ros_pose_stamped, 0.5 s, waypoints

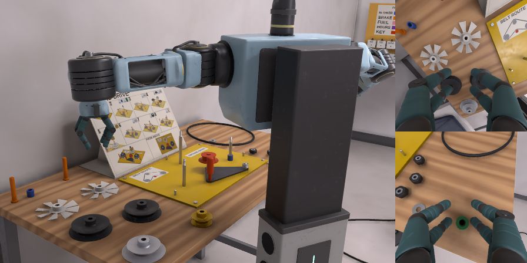R 491 -449 50, 42 49 -77, 76 -65 0, 35, tips 19 -26 131, 19 25 131, -19 25 131, -19 -25 131. L 305 450 201, 0 0 -100, 0 -100 0, 33, tips 19 25 131, 19 -25 132, -19 -25 132, -19 24 132. Base. Camera -880 662 608, 87 -40 -30, -41 -91 2
right_pose: {position: {x: 0.4910, y: -0.4490, z: 0.0503}, orientation: {x: -0.854, y: -0.391, z: -0.311, w: 0.142}}
right_gripper: {position: 0.0349}
right_thumb: {thumb_x: 0.0186, thumb_y: -0.0257, thumb_z: 0.1310}
right_index: {index_x: 0.0186, index_y: 0.0255, index_z: 0.1314}
right_middle: {middle_x: -0.0186, middle_y: 0.0253, middle_z: 0.1310}
right_ring: {ring_x: -0.0186, ring_y: -0.0254, ring_z: 0.1309}
left_pose: {position: {x: 0.3045, y: 0.4497, z: 0.2010}, orientation: {x: -1.000, y: 0.000, z: 0.001, w: 0.000}}
left_gripper: {position: 0.0333}
left_thumb: {thumb_x: 0.0186, thumb_y: 0.0246, thumb_z: 0.1314}
left_index: {index_x: 0.0186, index_y: -0.0249, index_z: 0.1316}
left_middle: {middle_x: -0.0186, middle_y: -0.0249, middle_z: 0.1316}
left_ring: {ring_x: -0.0186, ring_y: 0.0245, ring_z: 0.1315}
base: {forward: 0.0000, left: 0.0000, turn_left: 0.000}

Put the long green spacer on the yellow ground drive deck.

right_pose: {position: {x: 0.4910, y: -0.4492, z: 0.0501}, orientation: {x: -0.855, y: -0.391, z: -0.311, w: 0.142}}
right_gripper: {position: 0.0164}
right_thumb: {thumb_x: 0.0186, thumb_y: -0.0172, thumb_z: 0.1310}
right_index: {index_x: 0.0186, index_y: 0.0141, index_z: 0.1304}
right_middle: {middle_x: -0.0186, middle_y: 0.0146, middle_z: 0.1300}
right_ring: {ring_x: -0.0186, ring_y: -0.0149, ring_z: 0.1299}
left_pose: {position: {x: 0.3046, y: 0.4497, z: 0.2010}, orientation: {x: -1.000, y: 0.000, z: 0.000, w: 0.000}}
left_gripper: {position: 0.0330}
left_thumb: {thumb_x: 0.0186, thumb_y: 0.0248, thumb_z: 0.1315}
left_index: {index_x: 0.0186, index_y: -0.0242, index_z: 0.1311}
left_middle: {middle_x: -0.0186, middle_y: -0.0242, middle_z: 0.1311}
left_ring: {ring_x: -0.0186, ring_y: 0.0242, ring_z: 0.1311}
base: {forward: -0.0001, left: -0.0001, turn_left: 0.000}
